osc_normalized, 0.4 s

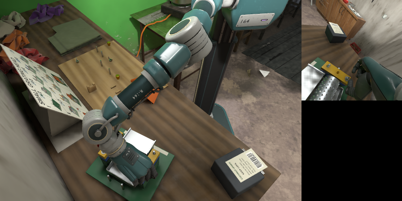R 592 -463 924, 1 1 -100, 58 81 1, 11, tips 18 29 106, 17 65 107, 7 44 73, -10 39 65, -21 39 59. Base. Camera 837 -440 1556, -64 4 -77, 8 100 -2

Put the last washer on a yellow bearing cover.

[0.000, 0.007, 0.005, 0.000, 0.000, 0.000, 0.77, 0.000, 0.000, 0.000, 0.000, 0.000, 0.000, 0.000, 0.000, 0.000, 0.000, 0.006, 0.008, 0.000, 0.000, 0.000, 0.000, 0.000, 0.000]
